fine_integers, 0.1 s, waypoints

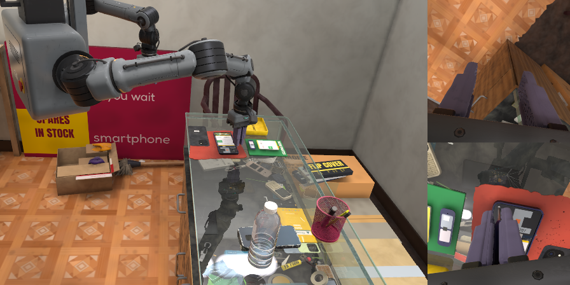R 570 -304 1020, 0 -1 -100, -100 5 0, 9. L 472 251 1061, 0 0 -100, 100 0 0, 50. Base. Camera -260 -1246 1723, 52 69 -50, 82 -56 9
56955,-30351,101953,21601,-22770,100,906,47219,25079,106128,-22172,-22226,-26,5028,0,0,0

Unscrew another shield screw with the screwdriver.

56878,-30360,101748,24694,-19350,53,0,47192,25098,106158,-22171,-22223,-16,5028,-22,-31,0
